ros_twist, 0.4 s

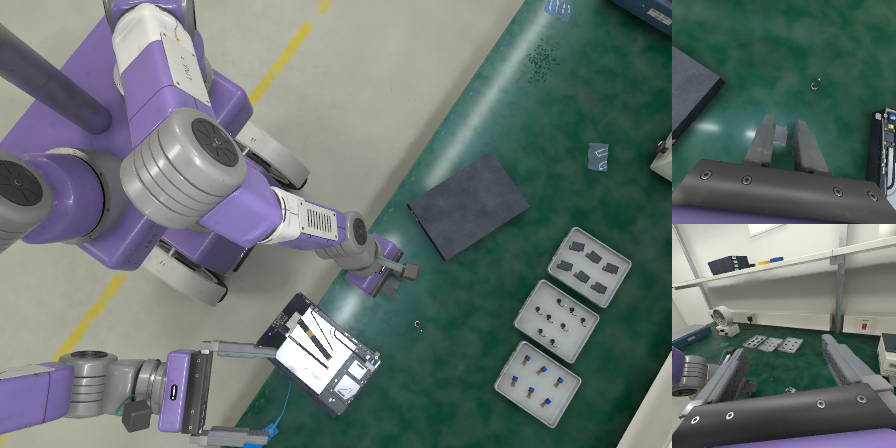R 464 -170 295, 86 50 -9, 50 -86 4, 94. L 551 68 30, 58 1 -82, 1 -100 0, 27. Camera 470 -9 932, -9 12 -99, 82 57 0

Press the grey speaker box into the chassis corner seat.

right_twist: {linear: {x: 0.000, y: 0.000, z: 0.000}, angular: {x: 0.00, y: 0.00, z: 0.00}}
right_gripper: {position: 0.094}
left_twist: {linear: {x: 0.000, y: 0.000, z: -0.030}, angular: {x: 0.00, y: 0.00, z: 0.00}}
left_gripper: {position: 0.027}
